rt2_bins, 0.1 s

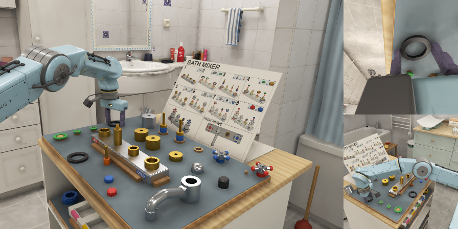R 675 347 832, 0 1 -100, 35 -94 -1, 57. Base. Camera 188 -541 1179, 64 70 -30, 75 -66 4

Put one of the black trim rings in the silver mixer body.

0 128 127 130 128 128 128 89 128 128 128
